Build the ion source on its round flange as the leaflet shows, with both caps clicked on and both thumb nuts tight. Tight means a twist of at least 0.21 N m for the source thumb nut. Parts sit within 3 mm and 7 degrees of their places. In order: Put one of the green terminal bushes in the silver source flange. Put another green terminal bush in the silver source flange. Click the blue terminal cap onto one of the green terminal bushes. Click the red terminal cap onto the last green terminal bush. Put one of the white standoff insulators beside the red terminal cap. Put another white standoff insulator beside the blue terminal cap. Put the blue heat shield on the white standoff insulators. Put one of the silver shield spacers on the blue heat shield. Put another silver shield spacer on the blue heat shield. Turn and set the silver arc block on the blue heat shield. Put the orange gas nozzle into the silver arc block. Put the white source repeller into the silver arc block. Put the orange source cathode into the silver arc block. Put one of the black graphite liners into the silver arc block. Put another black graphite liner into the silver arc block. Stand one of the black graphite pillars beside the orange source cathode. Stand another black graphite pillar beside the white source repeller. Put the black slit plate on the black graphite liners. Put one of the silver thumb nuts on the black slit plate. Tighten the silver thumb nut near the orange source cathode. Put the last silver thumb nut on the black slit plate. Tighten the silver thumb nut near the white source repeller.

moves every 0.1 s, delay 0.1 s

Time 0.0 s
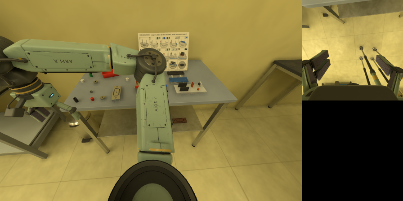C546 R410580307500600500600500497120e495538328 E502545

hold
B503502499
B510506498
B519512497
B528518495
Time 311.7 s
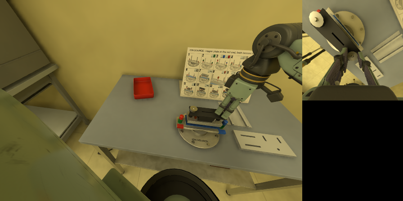C545 R570575313500600500577500563027e585531226 E533545

hold
hold
R500500500500500500510
hold
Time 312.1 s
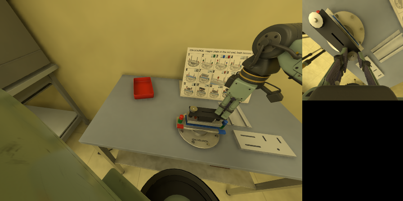C545 R570575313500600500578500563027e585531226 E533545

hold
hold
R500500500500494500500
R500500500500483500500
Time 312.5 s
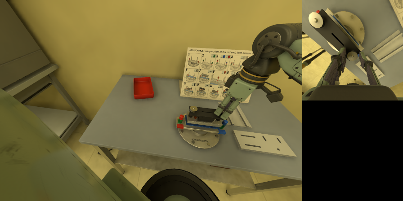C545 R570575313500600500577500564038e585531226 E533545

R500500500500469500500
R500500500500456500500e513524509
R499500500500448500500
R500501500500446500500e508516507
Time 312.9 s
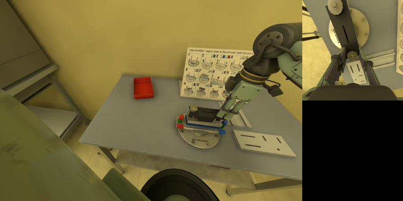C545 R570575313500600500534500594037e588537228 E533545

R500501500500447499500e503506504
R499500500500446499500e501501502
R499500500500446500500e498496499
R500500500500446500500e500500500
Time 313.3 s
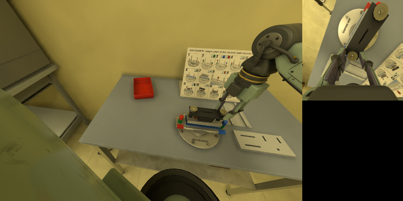C545 R570575313500600500455500589037e591542230 E533545

R500500500500446500500e500501500
R499500500500446500500e500500500
R500500499500447500500e500501500
R500500499500446500500e499498499
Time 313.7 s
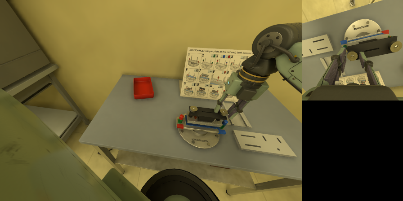C545 R570575313500600500404500528037e590542230 E533545

R500500500500447500500e500499499
R500500500500446500500e500500500
R500500500500445500500e499498498
R500500499500446500500e500500498
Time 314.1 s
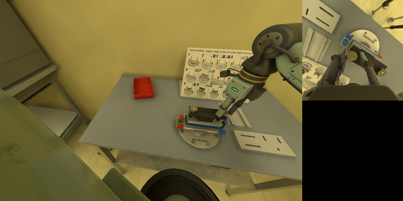C545 R570575313500600500413500450037e590542230 E533545

R500499499501446500500e501503500
R501500500500445500500e500500500
R501500500500447500500e499498499
R500500500500446500500e501502500
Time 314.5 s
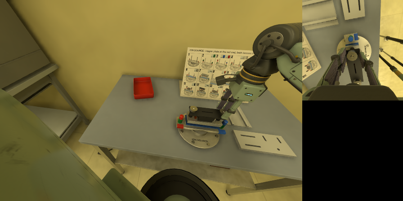C545 R570575313500600500478500402037e590542229 E533545

R500500500500447500500e500500500
R500500500500446500500e501502501
R501500500500447500500e501502500
R501500501500445500500e498495498
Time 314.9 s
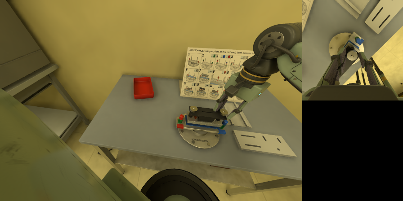C545 R570575313500600500556500417037e591542230 E533545

R500500501500453500500e499497500
R500500500501463500500
R500500500501476500500
R500500500500490500500
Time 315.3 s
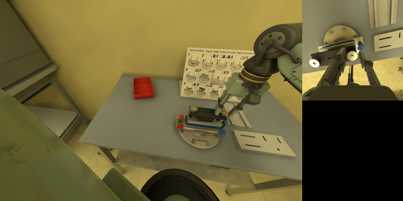C545 R570575313499600500594501467037e591543230 E533545

hold
hold
R500501500500500500480
hold
hold
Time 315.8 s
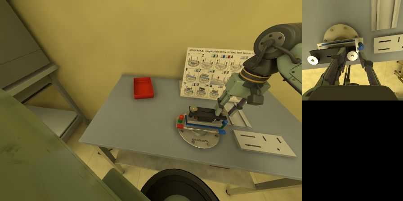C545 R570575313500600500596500471037e592545231 E533545

hold
hold
hold
hold
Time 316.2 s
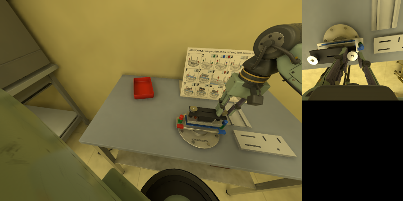C545 R570575313500600500596500471027e592545231 E533545

hold
R500500500500507500500
R500500500500518500500
R500500500500531500500
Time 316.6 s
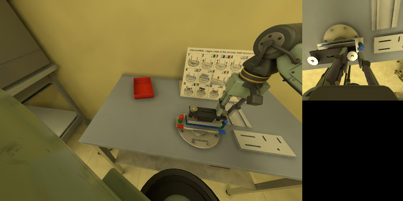C545 R570575313500600500595500468027e591544230 E533545

R500500500499544500500e488475490
R500500500499552500500
R500500500500554500500e491483494
R500500500500554500500e498496498
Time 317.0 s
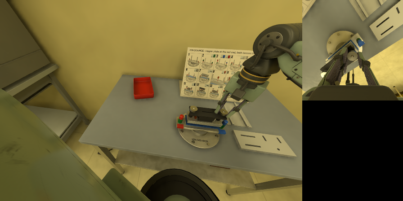C545 R570575313500600500558500419027e587535227 E533545

R500500500500554500500e498497499
R500500500500556500500e499498500
R500500500499556500500e500500501
R500500500499555500500e500499501
